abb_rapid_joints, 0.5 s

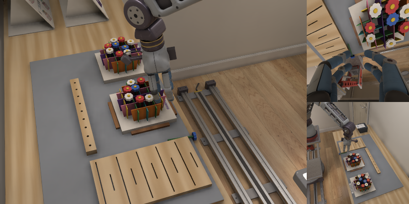R joints 50 36 91 -2 66 59, 616 -428 149, -16 15 -98, -32 -94 -9, 31, tips 18 -24 147, 18 23 147, -18 24 147, -18 -24 147. Torso joints 438. Base. Camera 861 215 777, -23 -68 -70, -95 31 0
MoveAbsJ [50.3,35.8,91.0,-1.7,65.9,58.9], vmax, fine, tool0;
g_MoveTo 31.0;
Set_thumb [18.5,-23.5,146.8];
Set_index [18.4,23.5,146.9];
Set_middle [-18.4,24.1,146.8];
Set_ring [-18.4,-23.8,146.6];
Set_torso [437.8];
Set_base [0.0,0.0,0.0];

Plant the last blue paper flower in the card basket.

MoveAbsJ [60.9,35.1,99.6,22.4,62.1,83.1], vmax, fine, tool0;
g_MoveTo 31.1;
Set_index [18.4,23.6,146.9];
Set_middle [-18.4,24.3,146.7];
Set_ring [-18.4,-24.0,146.5];
Set_base [0.0,-0.2,0.0];
